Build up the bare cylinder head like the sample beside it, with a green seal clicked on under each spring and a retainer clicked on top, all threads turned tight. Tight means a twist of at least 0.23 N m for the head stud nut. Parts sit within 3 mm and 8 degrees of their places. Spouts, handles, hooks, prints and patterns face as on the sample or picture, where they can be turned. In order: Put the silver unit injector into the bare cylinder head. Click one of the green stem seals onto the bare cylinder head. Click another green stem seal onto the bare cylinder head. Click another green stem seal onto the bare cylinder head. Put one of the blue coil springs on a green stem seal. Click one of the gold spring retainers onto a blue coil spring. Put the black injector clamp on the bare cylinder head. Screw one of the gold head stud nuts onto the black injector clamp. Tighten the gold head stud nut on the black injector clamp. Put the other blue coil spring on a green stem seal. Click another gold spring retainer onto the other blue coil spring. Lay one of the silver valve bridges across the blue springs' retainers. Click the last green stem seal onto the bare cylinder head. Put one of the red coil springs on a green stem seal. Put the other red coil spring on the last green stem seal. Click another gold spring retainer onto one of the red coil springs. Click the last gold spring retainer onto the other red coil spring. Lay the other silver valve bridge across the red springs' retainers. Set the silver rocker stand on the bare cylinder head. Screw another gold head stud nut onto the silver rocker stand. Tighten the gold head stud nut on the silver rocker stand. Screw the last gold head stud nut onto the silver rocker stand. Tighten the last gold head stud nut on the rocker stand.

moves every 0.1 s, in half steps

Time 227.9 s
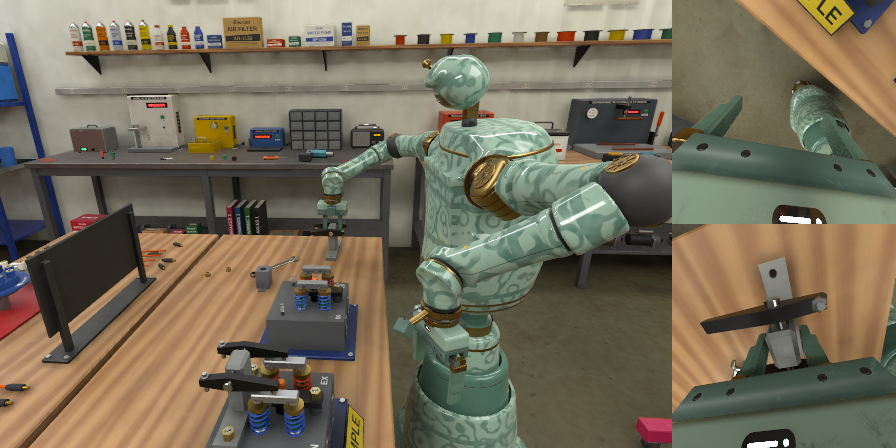C521 R493653618500600500599500488043e556571643 L541638400500600500469500595110e594541373

R501498502500500500460
hold
hold
hold
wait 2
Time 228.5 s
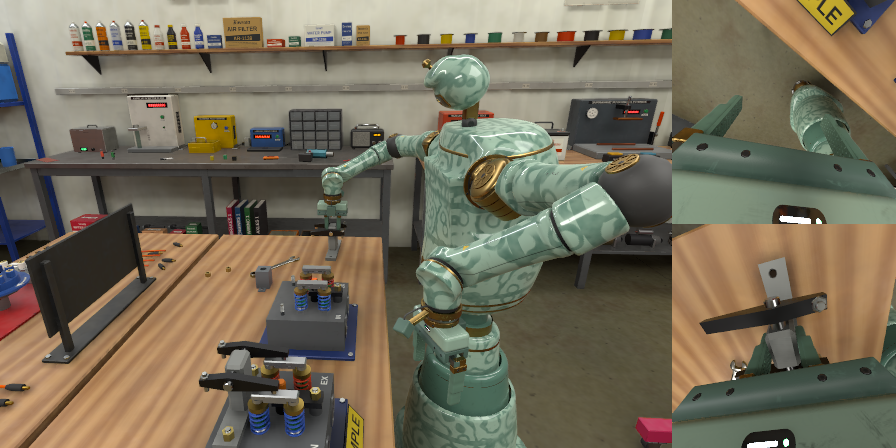C521 R493653618500600500599500488032e556571643 L541638400500600500469500595110e594541373

R493484493e492490498
R486468481498496501500
R473452456499480503500
R467440431501462502500
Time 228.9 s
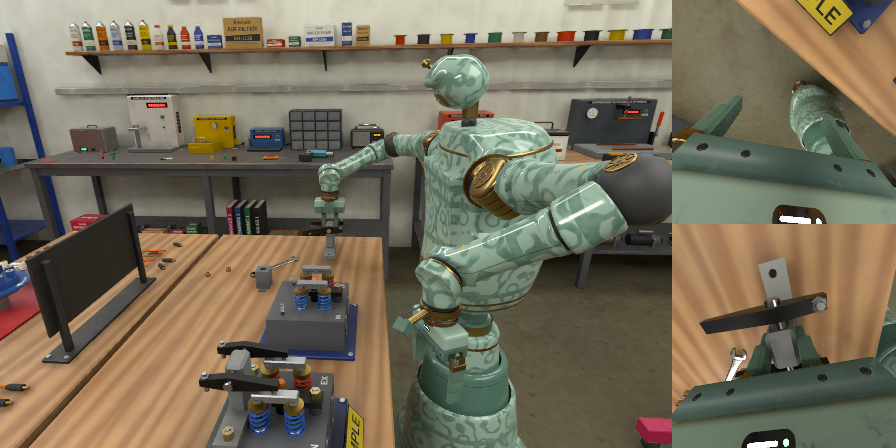C521 R489648613500600500600500497032e553569642 L541638400500600499469501595110e593541373

R462440415500444500500
R466448410498434501500
R470456408498428501500
R473456409498428501500
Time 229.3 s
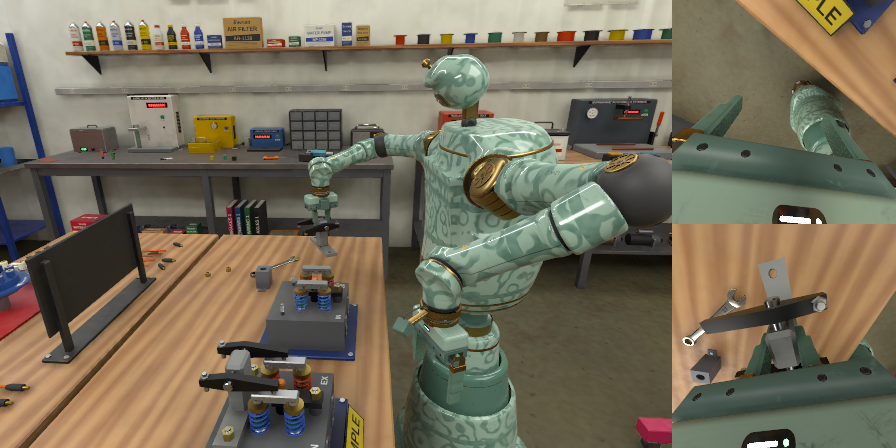C521 R483639597501600500593499538032e542568637 L541638400500600499469501595110e593541373

R473456406498428501500
R475458405498430501500e438482456
R475460405500430500500e436478450
R476460407500430500500e438478444
